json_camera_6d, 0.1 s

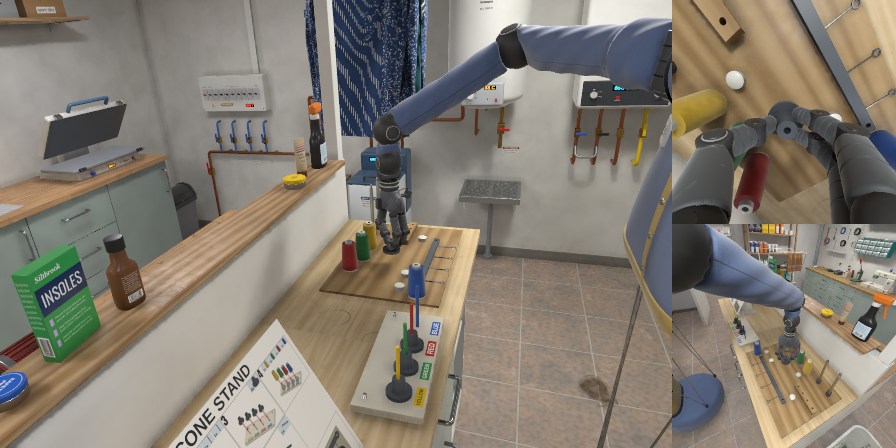R 177 53 1498, 7 92 39, 49 31 -81, 19, tips 0 -21 176, 15 20 178, -15 21 178. Base. Camera 1600, -7 -92 -39
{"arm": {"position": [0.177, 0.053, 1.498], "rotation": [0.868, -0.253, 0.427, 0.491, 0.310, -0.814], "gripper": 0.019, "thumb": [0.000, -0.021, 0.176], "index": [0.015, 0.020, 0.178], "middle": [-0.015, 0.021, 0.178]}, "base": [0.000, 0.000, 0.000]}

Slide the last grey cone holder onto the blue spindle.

{"arm": {"position": [0.177, 0.033, 1.444], "rotation": [0.868, -0.257, 0.426, 0.491, 0.306, -0.816], "gripper": 0.004, "thumb": [0.000, -0.016, 0.174], "index": [0.015, 0.016, 0.177], "middle": [-0.015, 0.017, 0.177]}, "base": [0.000, 0.000, 0.000]}
